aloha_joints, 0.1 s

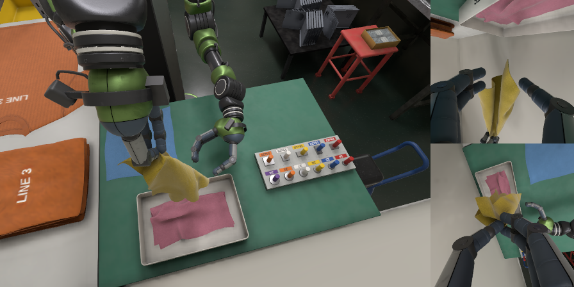R joints -27 56 82 -25 -99 -155, 695 37 408, 8 0 -100, -98 18 -8, 0, tips 0 -6 145, 12 5 148, -12 3 147. L joints 4 -4 101 39 -19 -135, 639 126 162, 65 -74 -17, 75 66 0, 51, tips 0 35 145, 12 -34 147, -12 -34 147. Torso joints 631. Base. Camera 861 95 707, -45 11 -89, 24 97 0
[0.063, -0.062, 1.760, 0.673, -0.328, -2.359, 0.41, 0.000, 0.035, 0.145, 0.012, -0.034, 0.147, -0.012, -0.034, 0.147, -0.475, 0.983, 1.430, -0.444, -1.725, -2.703, 0.00, 0.000, -0.006, 0.145, 0.012, 0.005, 0.148, -0.012, 0.003, 0.147, 0.631, 0.000, 0.000, 0.000]

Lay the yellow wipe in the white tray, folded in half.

[0.034, -0.023, 1.710, 0.619, -0.301, -2.305, 0.41, 0.000, 0.035, 0.145, 0.012, -0.034, 0.147, -0.012, -0.034, 0.146, -0.475, 0.983, 1.431, -0.443, -1.725, -2.703, 0.00, 0.000, 0.010, 0.137, 0.012, -0.010, 0.140, -0.012, -0.011, 0.140, 0.631, 0.000, 0.000, 0.000]
